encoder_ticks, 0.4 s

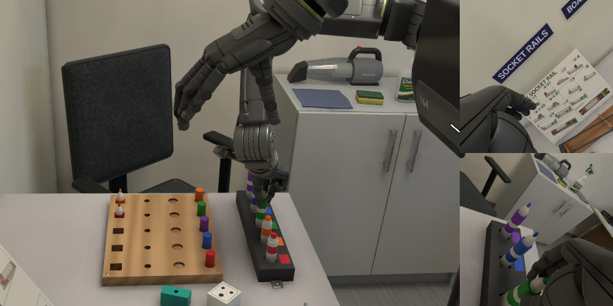R joints 94 23 -139 104 99 -77 -159, 365 -206 99, 0 0 -100, -60 -80 0, 16, tips 13 26 104, 19 55 105, 5 54 105, -8 34 53, -18 33 49. L joints -23 132 35 107 102 -55 45, 529 266 486, 0 0 -100, -100 0 0, 81, tips 13 10 103, 18 -89 104, 3 -90 105, -11 -90 102, -24 -88 86. Torso joints 832. Base. Camera 621 836 720, -15 -89 -43, -99 13 7
3123,2309,464,3235,3174,1174,241,16,13,26,104,19,55,105,5,54,105,-8,34,53,-18,33,49,1782,3546,2442,3263,3207,1427,2561,81,13,10,103,18,-89,104,3,-90,105,-11,-90,102,-24,-88,86,832,0,0,2048

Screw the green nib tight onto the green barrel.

3111,2338,486,3199,3241,1176,294,0,14,37,101,19,50,104,5,47,103,-8,34,51,-17,33,46,1782,3546,2443,3262,3208,1426,2560,81,13,10,103,18,-89,104,3,-90,105,-11,-90,102,-24,-88,86,831,0,0,2048
